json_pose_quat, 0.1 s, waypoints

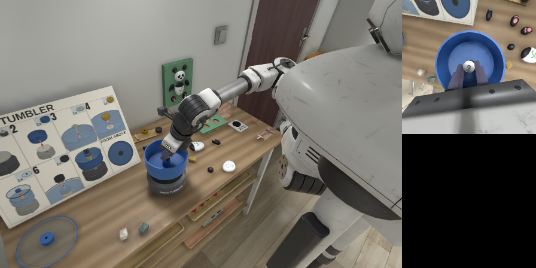R 556 236 149, 31 24 -92, 62 -79 0, 26. Base. Camera 59 410 671, 66 -40 -63, -46 -89 8
{"arm": {"position": [0.556, 0.236, 0.149], "rotation": [0.064, -0.926, -0.320, -0.190], "gripper": 0.026}, "base": [0.000, 0.000, 0.000]}

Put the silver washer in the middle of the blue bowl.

{"arm": {"position": [0.556, 0.236, 0.133], "gripper": 0.024}}
